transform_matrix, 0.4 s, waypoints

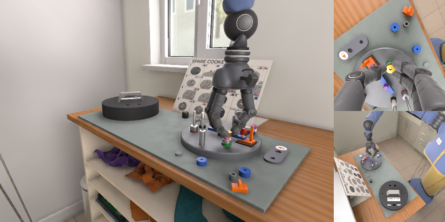R 750 -305 78, -3 1 -100, -95 31 3, 13, tips 0 -18 177, 15 17 178, -15 17 178. Base. Camera 362 -701 278, 43 86 -27, 89 -45 -1
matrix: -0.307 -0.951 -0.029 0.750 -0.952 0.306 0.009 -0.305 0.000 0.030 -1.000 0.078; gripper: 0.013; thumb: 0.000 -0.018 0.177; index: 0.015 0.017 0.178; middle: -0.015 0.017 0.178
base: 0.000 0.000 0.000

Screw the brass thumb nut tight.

matrix: -0.887 -0.462 -0.015 0.748 -0.463 0.886 0.029 -0.306 0.000 0.032 -0.999 0.078; gripper: 0.000; thumb: 0.000 -0.008 0.173; index: 0.015 0.010 0.176; middle: -0.015 0.010 0.176
